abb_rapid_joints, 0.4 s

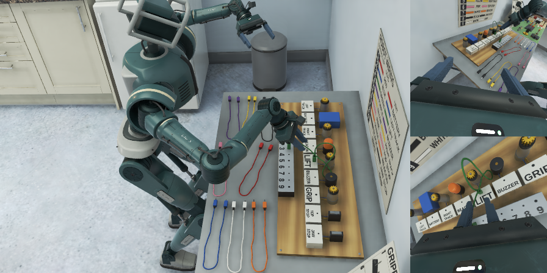R joints 80 45 -81 108 -125 77 -99, 551 -170 129, 55 3 -84, -22 -96 -18, 27. L joints -45 68 55 110 -46 63 -61, 391 377 225, 53 -76 -39, -82 -57 1, 110. Torso joints 310. Base. Camera 474 -1379 1293, -16 72 -67, 99 12 -11
T_ROB_R: MoveAbsJ [79.8,44.7,-81.2,107.8,-125.1,76.9,-99.1], vmax, fine, tool0;
T_ROB_R: g_MoveTo 27.0;
T_ROB_L: MoveAbsJ [-45.1,68.2,55.1,109.8,-45.9,63.2,-61.4], vmax, fine, tool0;
T_ROB_L: g_MoveTo 110.0;
Set_torso [309.6];
Set_base [0.0,0.0,0.0];

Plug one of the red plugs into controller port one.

T_ROB_R: MoveAbsJ [79.9,47.2,-72.3,108.4,-106.6,82.6,-82.6], vmax, fine, tool0;
